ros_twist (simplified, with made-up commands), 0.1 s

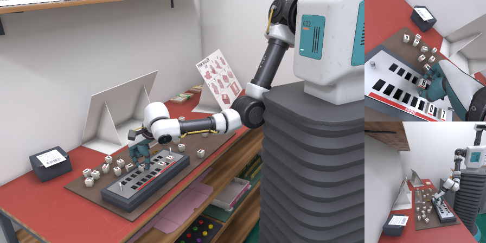R 523 -277 65, -5 6 -100, 55 -83 -8, 18, tips 15 23 124, 15 68 125, 7 45 63, -11 43 56, -22 42 51. Base. Camera 656 676 637, -27 -88 -40, -94 33 -7

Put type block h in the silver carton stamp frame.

twist: {linear: {x: 0.000, y: 0.000, z: 0.090}, angular: {x: 0.00, y: 0.00, z: 0.00}}
gripper: {position: 0.019}
thumb: {thumb_x: 0.000, thumb_y: 0.000, thumb_z: 0.000}
index: {index_x: 0.000, index_y: 0.000, index_z: 0.000}
middle: {middle_x: 0.000, middle_y: 0.000, middle_z: 0.000}
ring: {ring_x: 0.000, ring_y: 0.000, ring_z: 0.000}
little: {little_x: 0.000, little_y: 0.000, little_z: 0.000}
cmd_vel: {linear: {x: 0.000, y: 0.000}, angular: {z: 0.00}}
